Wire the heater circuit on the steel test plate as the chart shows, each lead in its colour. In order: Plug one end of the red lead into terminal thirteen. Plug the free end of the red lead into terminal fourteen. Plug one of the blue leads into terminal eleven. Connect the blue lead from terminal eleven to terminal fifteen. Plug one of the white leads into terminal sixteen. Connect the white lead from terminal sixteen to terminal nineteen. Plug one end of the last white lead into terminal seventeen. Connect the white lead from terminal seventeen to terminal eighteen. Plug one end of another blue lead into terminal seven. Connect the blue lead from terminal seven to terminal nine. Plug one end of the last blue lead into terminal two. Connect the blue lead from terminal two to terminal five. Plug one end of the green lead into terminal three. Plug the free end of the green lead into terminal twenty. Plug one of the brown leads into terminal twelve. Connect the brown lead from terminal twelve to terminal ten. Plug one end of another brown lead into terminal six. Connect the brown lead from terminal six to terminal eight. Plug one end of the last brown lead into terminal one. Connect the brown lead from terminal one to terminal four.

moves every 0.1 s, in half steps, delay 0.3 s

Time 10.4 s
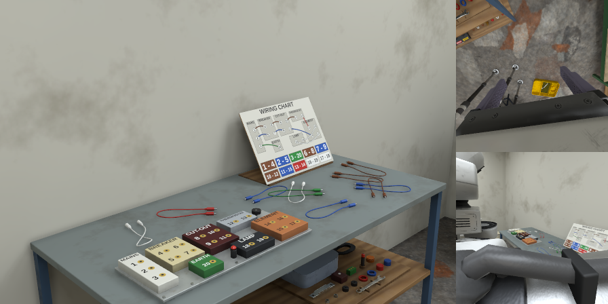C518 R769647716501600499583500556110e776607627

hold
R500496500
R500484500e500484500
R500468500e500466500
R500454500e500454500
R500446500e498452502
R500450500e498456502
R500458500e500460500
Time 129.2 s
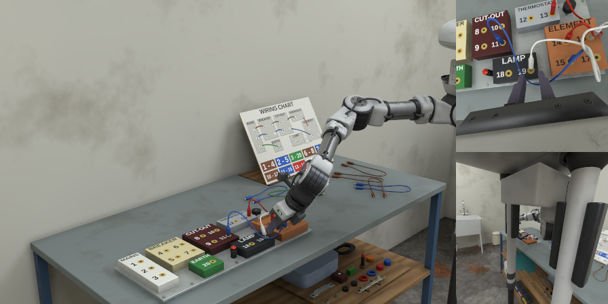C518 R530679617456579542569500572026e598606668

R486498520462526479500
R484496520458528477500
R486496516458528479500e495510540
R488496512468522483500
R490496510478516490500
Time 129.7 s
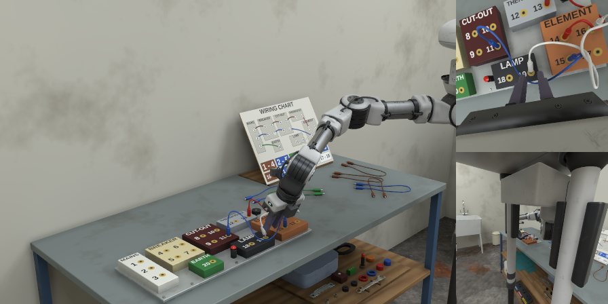C518 R528679620472592528580506560022e597608676

R496498504488508494500
R498500502
hold
hold
R500508500496500496500
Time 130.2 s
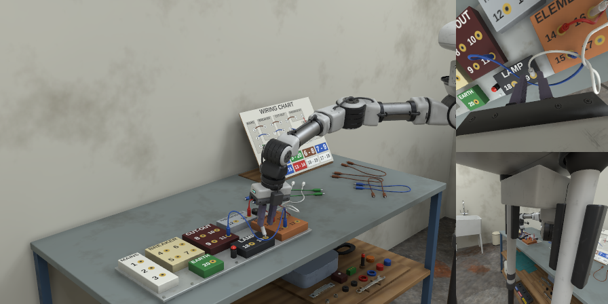C518 R525678622486598510589508545022e597610681

R498518502492500492500
R498522502492500490500
R498520500492500490500
R500518500494500492500
R498516502
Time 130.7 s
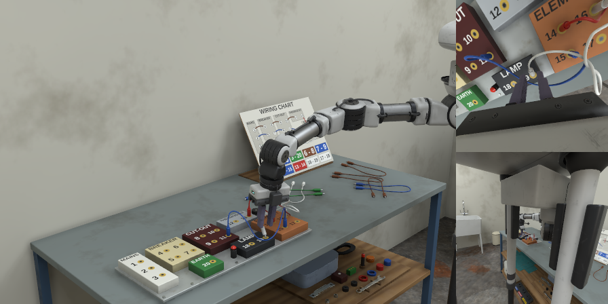C518 R525680623490599507589506545022e597612680

hold
R500502500
hold
hold
R500502500500500500478
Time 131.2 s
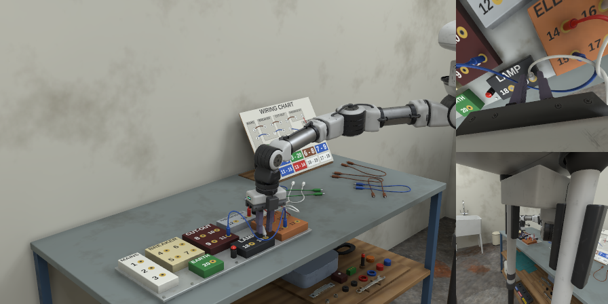C518 R525684622494600504589504545022e597615679

hold
R500500500
hold
hold
hold
hold
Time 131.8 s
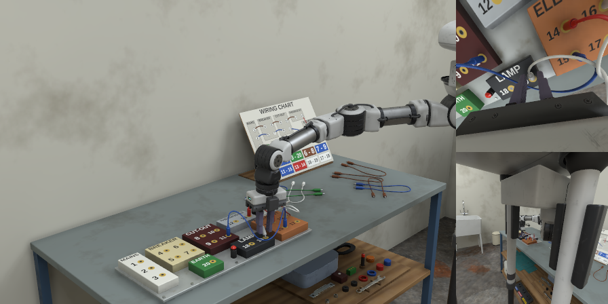C518 R525684623494600504589504545012e597615679

hold
R500494500508498502500
R500488498518496508500
R502484496528494514500
R502484494536494519500e505472456
R504488492546492523500
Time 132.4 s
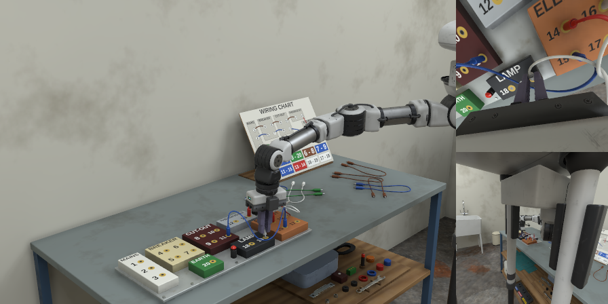C518 R525683622493599507589503546010e597614677

R504490490550490527500
R504496490546490525500
R502496492540492521500
R502498494532494517500
R504498496522496512500
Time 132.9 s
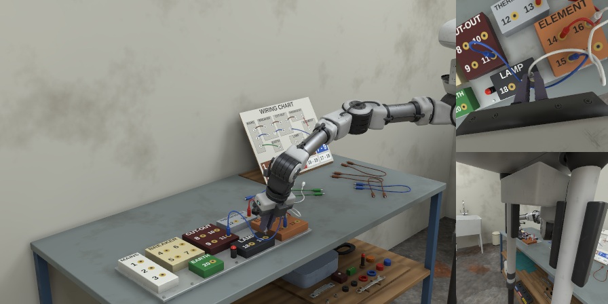C518 R526680621472587541585502553010e599610663

R502500498512498506500
hold
hold
hold
R498506502
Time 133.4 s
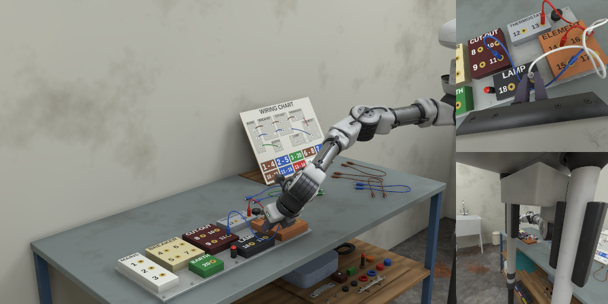C518 R526679619461573556582500557010e602612656

R498512504
R500514502
R500512502
R500516500
R500520500
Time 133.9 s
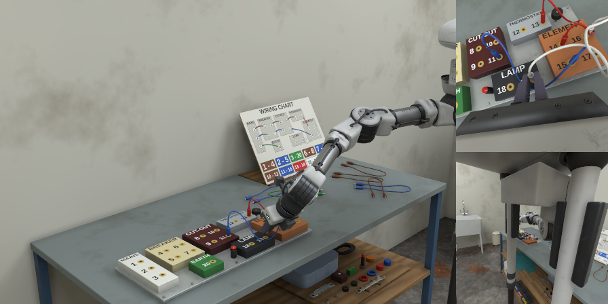C518 R526681620461573556583500557010e602613656

R500524500498500498500
R500530502
R500528502496500498500
R500520502
R500516502
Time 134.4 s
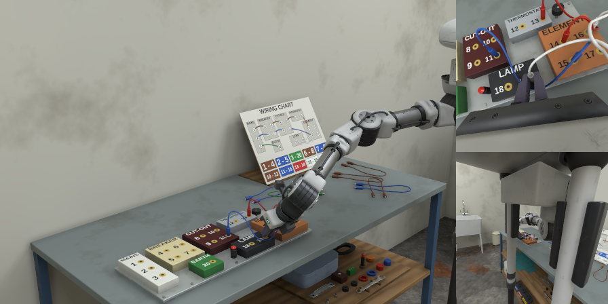C518 R526684620461573556583501556010e602616655

R500510502500500498500e500498498
R500504500e500496494
R500498500
hold
R502496500
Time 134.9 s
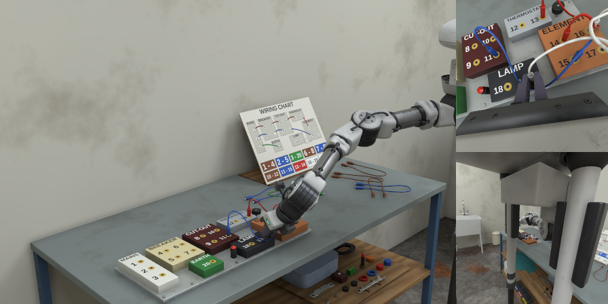C518 R526684620461573556583501556010e602615655

hold
R502496500502500500500
R500498500502500500516
R500500500
R502502500
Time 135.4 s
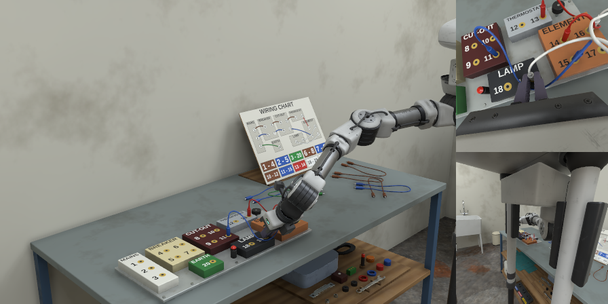C518 R526684620461573556583501556010e602615655

hold
R500502500
hold
hold
hold
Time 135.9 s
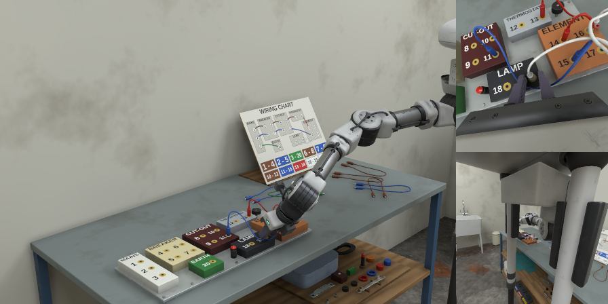C518 R526685620461573557583500556026e602615655

hold
R508484486
R519462470
R533438451
R543420447e506452478
R546406475494506496500e498430518
R546402519486512492500e483422566
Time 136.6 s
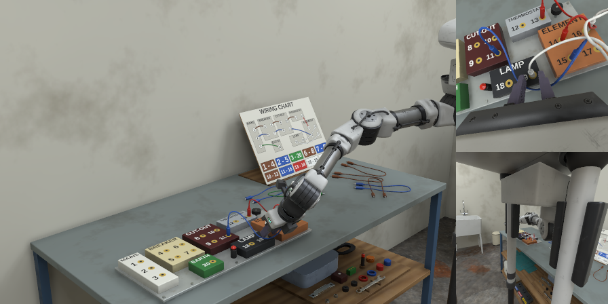C518 R528680616461573556583500556026e603612653

R539412569482516488500e478422612
R532426601480516488500e482428638
R528440618478518488500e491438650
R528450622476520488500
R530462627476520488500
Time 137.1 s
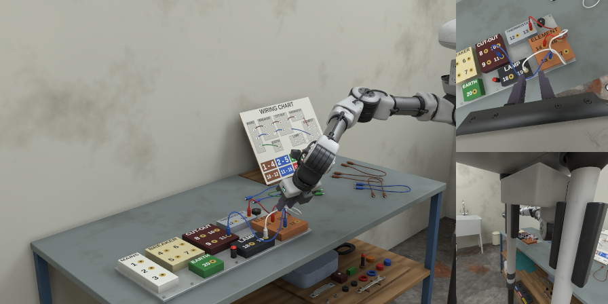C518 R540657619469580552587501550026e599592672

R530478629476520488500e525478648
R530498631474520490500e536488647
R530514631474520492500e546504645
R530528629474520492500e554518639
R528538624474520492500e560524627
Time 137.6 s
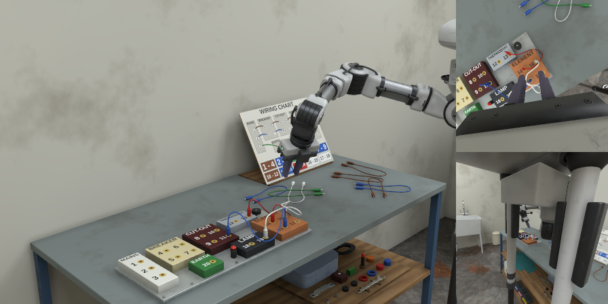C518 R548647651485592537594501535026e604584711

R528544620474520494500
R530548621476518496500
R530550619476518496500
R528550618476518496500e582544589
R528548618476518498500e591540582
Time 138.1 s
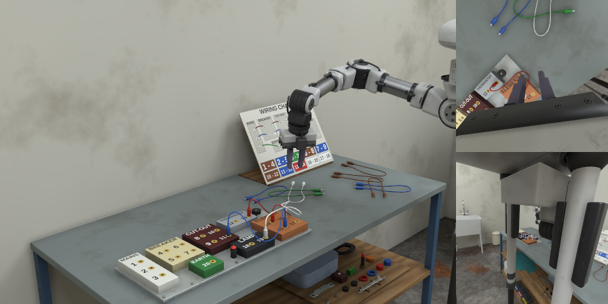C518 R555656684496599516598501518026e621591744

R528542620476518500500e595546574
R530538623474518500500e595550564
R530534623474518500500e591546552
R530530625474518500500e589542542
R530526623476518502500
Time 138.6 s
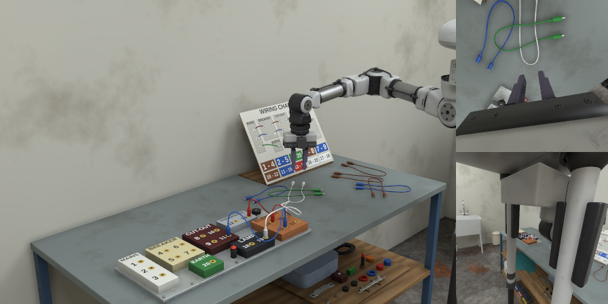C518 R563668716499600494600501502026e644604765

R530526617478516502500
R526528602480514504500
R519530576484512502500
R511528548490508502500
R506518522
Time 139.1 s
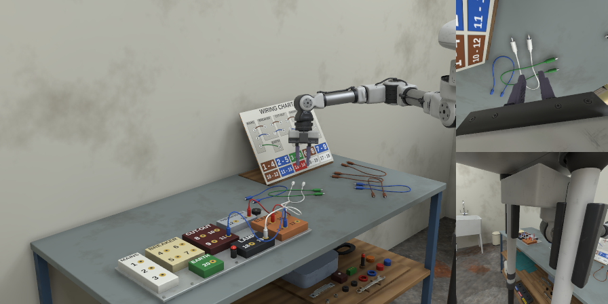C518 R570676747496596472599500486026e664616773

hold
hold
hold
R496514490500502500500e496498500
R494528480498504500500
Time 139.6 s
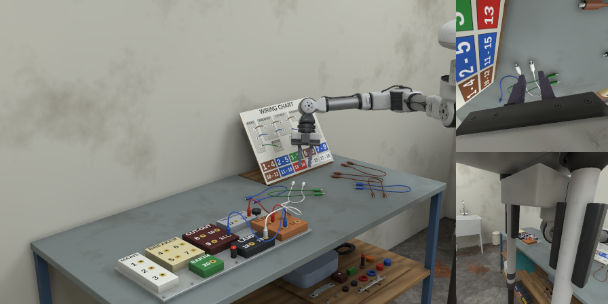C518 R572680756493594466598500481026e667620774

R492536476498504500500
R492536476498504500500
R494536480
R496534484498502500500
R498530488
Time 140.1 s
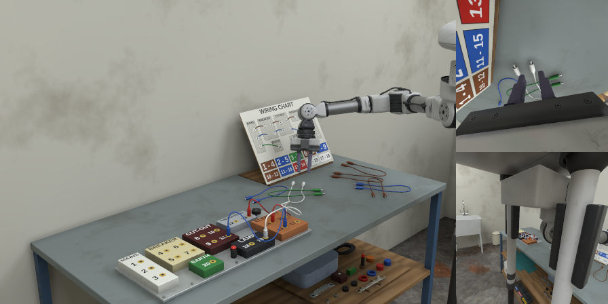C518 R571687752492593465598500479026e666623773

R498526492
R498522494
R498518498
R500510500
hold
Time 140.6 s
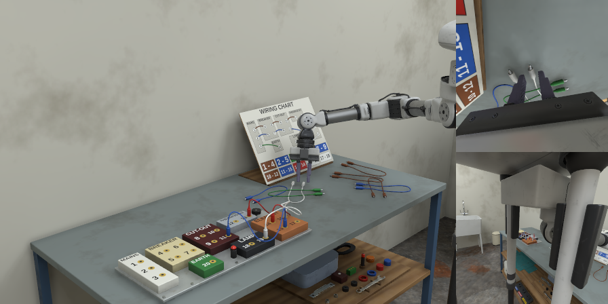C518 R570695749492593464597500478026e665628772

hold
hold
R500500500500502500474
hold
hold
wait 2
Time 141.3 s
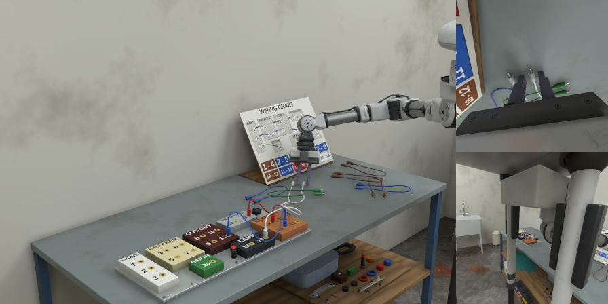C518 R570696749492593464597500477026e665628772

hold
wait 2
R500478500e502482502
R500454500e500472504
R500422502e504456508
R500400498e504452508
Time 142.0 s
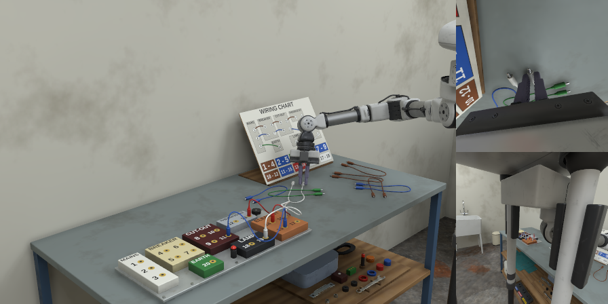C518 R570696749492593464597500477010e665627772

R500380492e504442506
R500372484500498500500e500438504
R500370478
R502372474e494436498
R500370476e496432496
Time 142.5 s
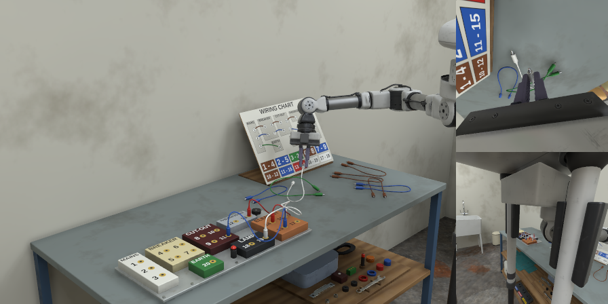C518 R570671748492593465597500477010e666613774

R500372474498498500500e492434492
R500370474e492434490
R502376474e488438486
R500372476e484434482
R500372474e482434478
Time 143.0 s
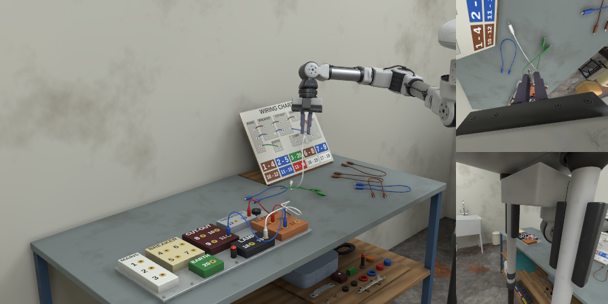C518 R571637741492593465598500478010e664596772

R500372472500498500500e480434474
R502374474e478436472
R502382476e477442470
R500394478e479450470
R500420482e480460474
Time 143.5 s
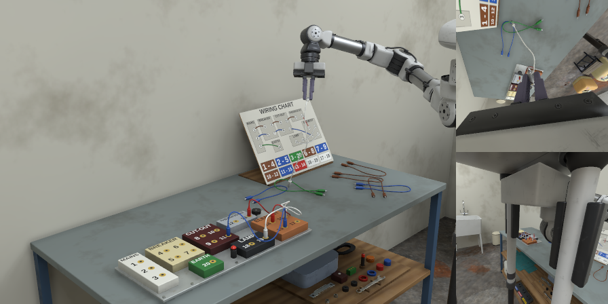C518 R571603734492593465598500479010e660579766

R500446488500498500500e486470480
R500472494
hold
hold
hold
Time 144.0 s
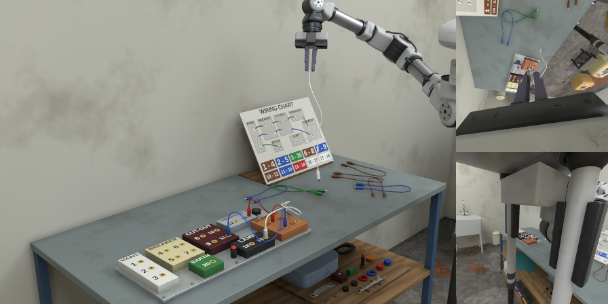C518 R571581729492593465598500480010e656569760

hold
hold
hold
hold
hold
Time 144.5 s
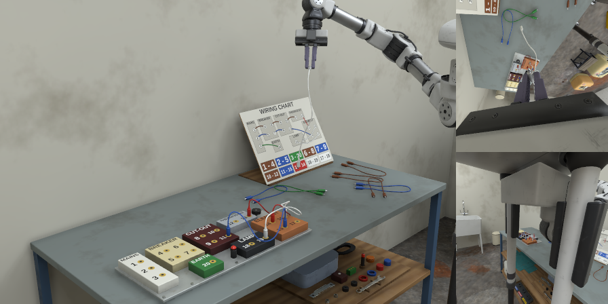C518 R571581729493593465598500480010e656569760

hold
hold
hold
hold
hold
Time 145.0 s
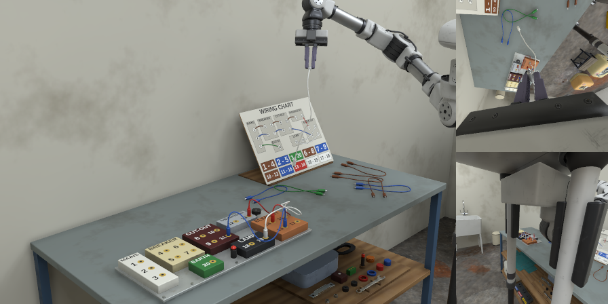C518 R571581729493593465598500480010e656569760

hold
hold
hold
hold
hold
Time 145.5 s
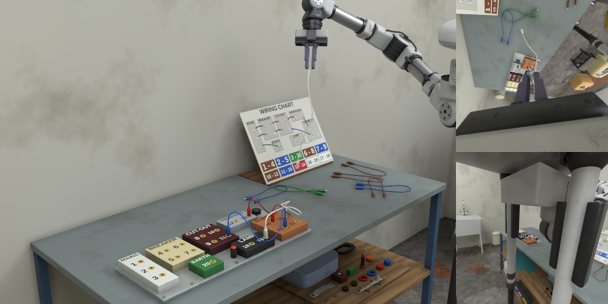C518 R571581729493593465598500480010e656569760

hold
hold
hold
hold
hold
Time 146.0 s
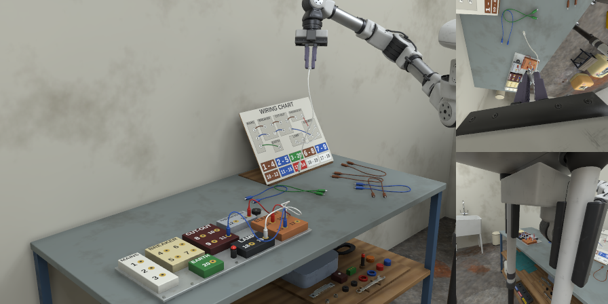C518 R571581729493593465598500480010e656569760

hold
R516500486
R535502471500498500500
R557510453500494500500
R571522445500492500500e556510523
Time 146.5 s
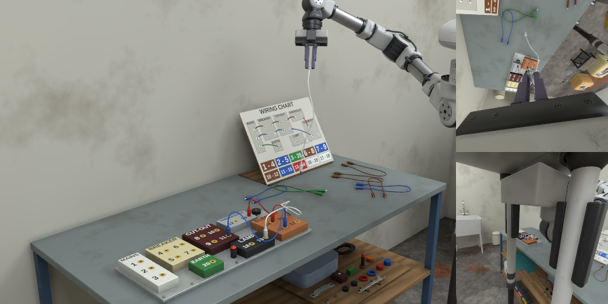C518 R572581729493593465598500480010e657569760

R577550451500490500500e564522529
R573580469500488500500e561540533
R548604499498486500500e545560535
R520614528500488498500
R497616548500490498500
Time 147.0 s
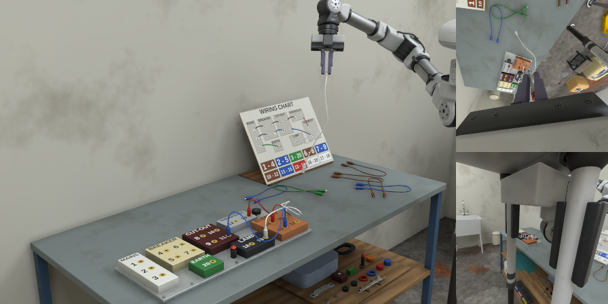C518 R588589717494594465599501486010e671574767

R485614558500492500500
R479610564500494500500e506564516
R477608566502494500500e500554510
R477608566502494500500e498554508
R479610564502494500500e498560508
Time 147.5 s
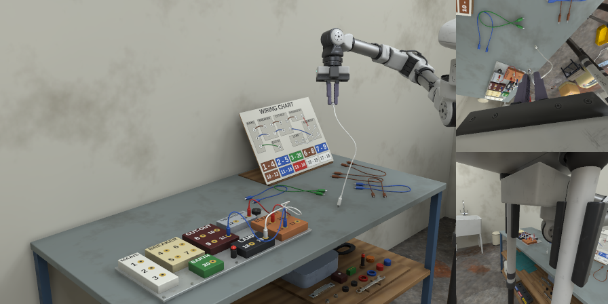C518 R590618727499593464600500496010e675592774

R481610562502494500500e498560506
R485612558502492502500e496556502
R489616554502492502500
R495616552502492500500
R503616544502492500500e504550498
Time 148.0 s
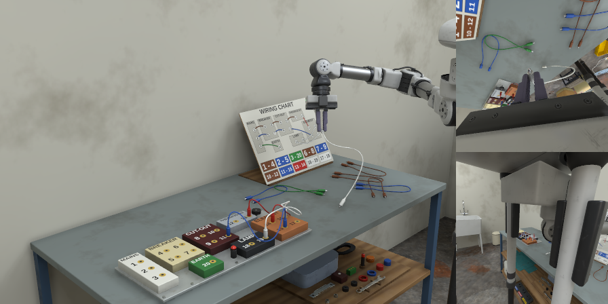C518 R585647744501593464600500502010e674608775

R511620534502490500500e506550496
R514614526502492500500e506554494
R510604518502494500500e500548494
R506580510
R502554504
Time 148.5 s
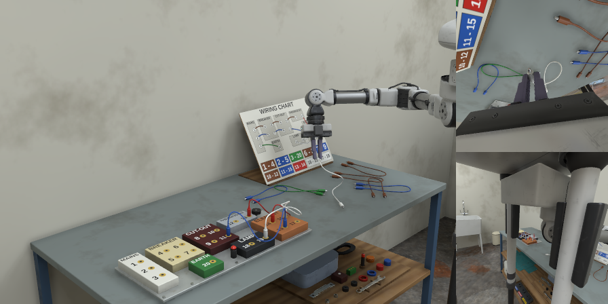C518 R585678756503594465600500510010e674623774

R502526502
R500508500
hold
hold
R502504502500498500500
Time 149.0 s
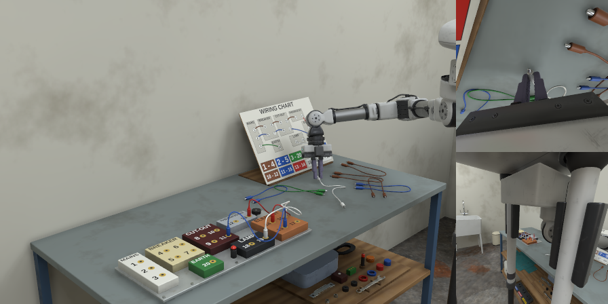C518 R586694758504594466599500512010e674629773

R502510502
R502510502
hold
hold
hold
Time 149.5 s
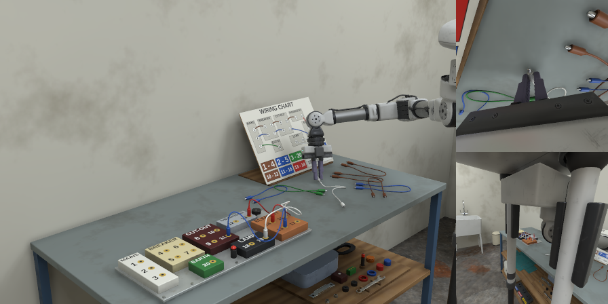C518 R587695758504594466599500513010e674630773

R500500500500500500516
hold
hold
hold
hold
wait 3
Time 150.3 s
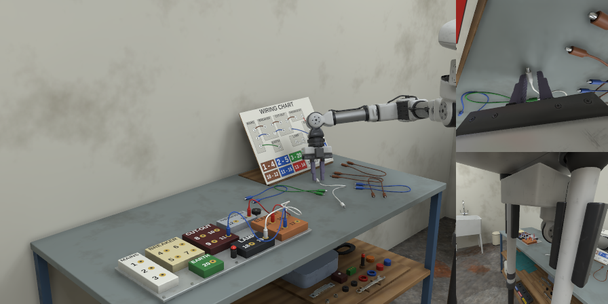C518 R587695758504594466599500513026e674630773

hold
R500484502
R500466506
R500448510
R498442510e500466506
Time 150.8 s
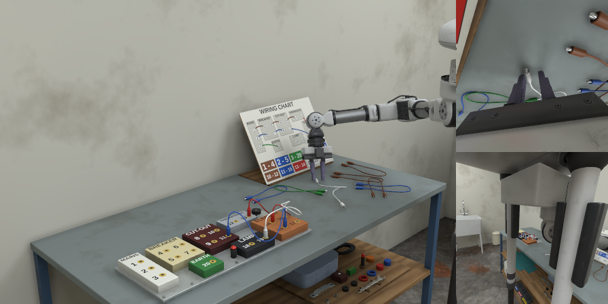C518 R587694758504594466599500513026e674629773

R500448510
R498460506
R500480504
hold
hold
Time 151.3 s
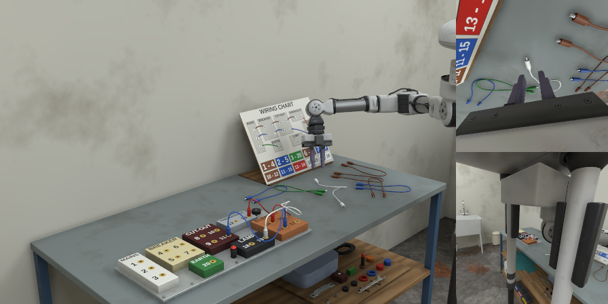C518 R586681760504594466599500513026e675622775

hold
R500482494498500500500
R502470484496500500500
R509480450486502500500
R517500414474502498500e516526498
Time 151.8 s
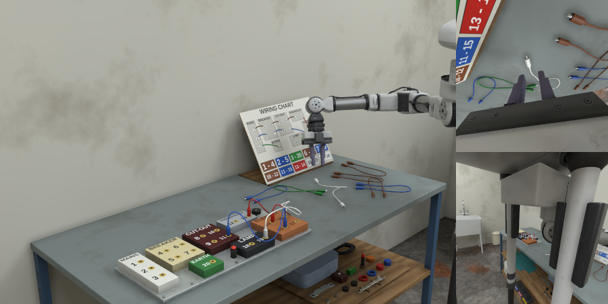C518 R586679760504594465599500513026e675622775

R522514388468502495500
R524516378466504495500
R526516374464504497500
R524512378464502497500e520562484
R522506386466502497500e516554484
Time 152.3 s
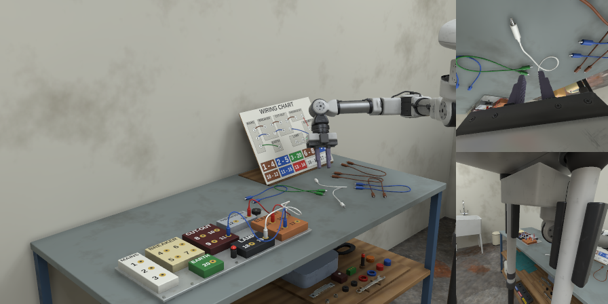C518 R591679738506584446599500510026e679630774

R520504398470502497500e516550484
R515512428478502498500
R509518458486502500500
R502516482
R500506494498500500500
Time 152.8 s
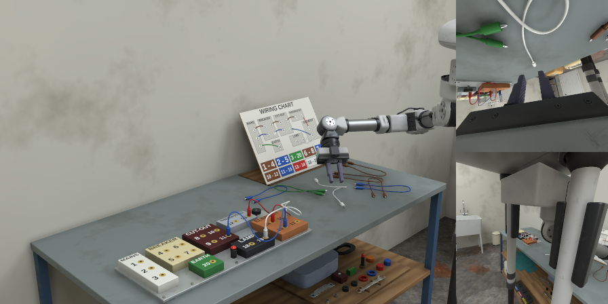C518 R597682711506566425600500508026e683644770

hold
hold
R502506482502498500500
R505514460504496500500
R507526444506494500500
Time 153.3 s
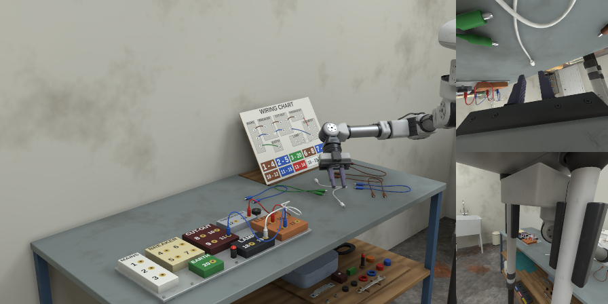C518 R597684708506564423600500508026e684646769

R507534444506494500500
R505538462
R500538486
R500530498
R500522500e500502498
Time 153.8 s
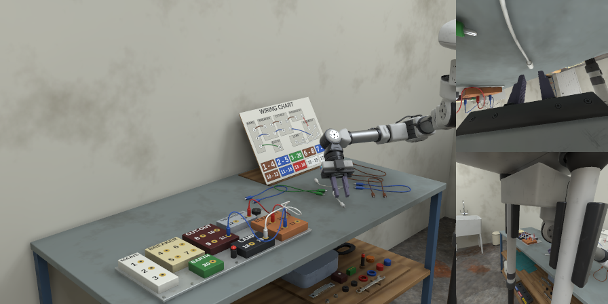C518 R599691697509567426599500512026e680650767

R500512502
hold
hold
hold
R500504500
